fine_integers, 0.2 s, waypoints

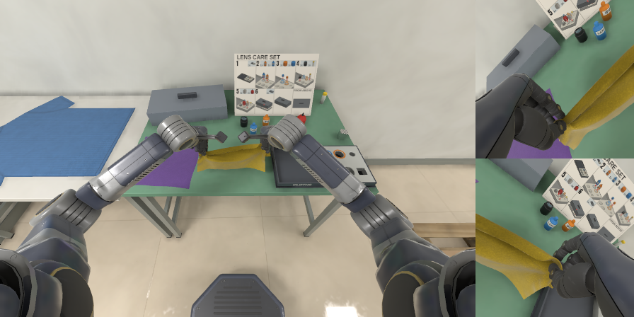R 551 -99 990, 4 -1 -100, 100 5 4, 0, tips 21 57 115, 20 70 124, 5 41 122, -13 51 122, -28 53 109. L 551 124 989, 5 0 -100, -100 5 -5, 0, tips 17 -34 123, 21 -48 125, 3 -43 124, -13 -47 122, -27 -49 109. Base. Head 0 52. Camera 110 0 1499, 62 0 -79, 0 -100 0
55096,-9860,98987,21361,22501,379,0,2077,5724,11506,2035,6963,12408,470,4094,12221,-1272,5089,12191,-2798,5267,10950,55088,12362,98917,-21408,22535,-580,0,1654,-3389,12266,2101,-4751,12461,335,-4319,12362,-1266,-4705,12173,-2719,-4910,10929,0,0,0,1,9003

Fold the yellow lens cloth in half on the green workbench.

53859,-9903,98933,21369,22492,380,0,1889,6397,11115,2014,6284,12233,507,3719,11999,-1273,5084,12192,-2791,5264,10951,53839,12370,98824,-21403,22552,-550,0,1922,-6130,11063,1861,-2892,11475,493,-3815,11984,-1266,-4698,12174,-2712,-4907,10929,-11,3,-1,17,8982
